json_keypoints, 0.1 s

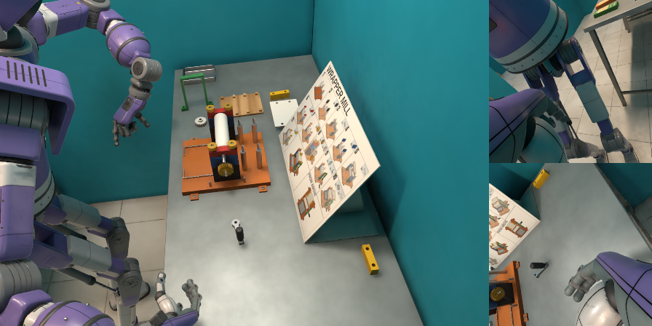R 216 -485 132, 17 97 -16, 63 -23 -74, 50, tips 15 14 124, 23 80 125, 7 80 125, -10 40 66. L 253 125 59, 0 3 -100, 94 34 1, 71, tips 15 12 123, 16 -105 124, 6 -43 75, -10 -40 66. Base. Camera 226 -927 878, 25 66 -71, 90 -42 -7
{"right": {"points": [195.9, -601.9, 151.3, 194.3, -477.1, 158.5, 238.4, -493.3, 106.1], "thumb": [15.4, 14.2, 124.0], "index": [23.4, 79.7, 125.5], "middle": [6.8, 79.5, 125.0], "ring": [-9.7, 40.2, 66.0]}, "left": {"points": [253.7, 122.2, 179.3, 296.2, 141.0, 59.6, 210.3, 109.9, 59.1], "thumb": [15.2, 12.0, 123.1], "index": [15.5, -105.5, 123.5], "middle": [5.9, -43.3, 74.9], "ring": [-9.8, -40.3, 65.9]}, "base": [0.0, 0.0, 0.000]}

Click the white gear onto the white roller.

{"right": {"points": [203.5, -590.0, 159.7, 194.2, -463.5, 168.5, 248.4, -483.2, 107.4], "thumb": [15.4, 5.2, 124.0], "index": [23.4, 87.7, 125.5], "middle": [6.8, 88.5, 125.0], "ring": [-9.8, 40.2, 66.1]}, "left": {"points": [264.0, 125.9, 185.3, 300.0, 144.2, 65.6, 226.8, 114.1, 65.1], "thumb": [15.2, 4.0, 124.1], "index": [15.5, -90.5, 125.5], "middle": [5.7, -43.4, 74.1], "ring": [-9.8, -40.1, 65.5]}, "base": [0.2, 0.1, 0.000]}
